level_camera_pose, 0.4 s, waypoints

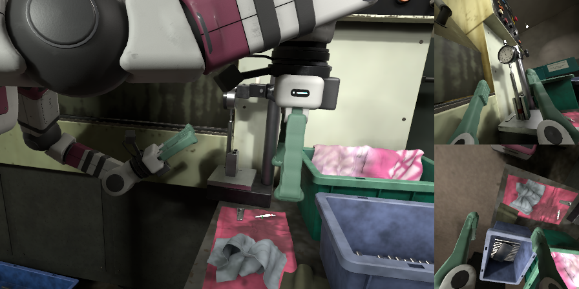R 94 132 355, 0 100 0, 15 0 99, 100. L -61 179 715, 81 -58 12, 15 0 -99, 70. Camera 328, 1 27 96, 100 -5 0
R524533339500600500515500599100 L485545429581442512515500401070

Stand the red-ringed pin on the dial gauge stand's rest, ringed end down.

done
